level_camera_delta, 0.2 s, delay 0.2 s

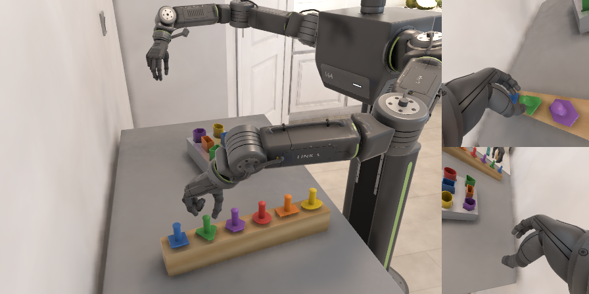R -222 371 1244, 0 100 0, -30 0 -95, 48, tips 13 9 105, 20 70 106, 5 70 105, -8 34 55, -18 33 50. L -51 482 607, 0 100 0, 90 0 -43, 29, tips 13 -19 105, 20 -60 105, 5 -60 106, -9 -34 55, -18 -33 50. Base. Camera 610, -2 47 88, 100 4 0

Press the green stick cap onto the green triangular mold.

R500500500500500500501t500499500i500500500m500500500r500500500l500500500 L501542500500500500490t500496500i500504500m500503500r500500500l500500499 B500500500
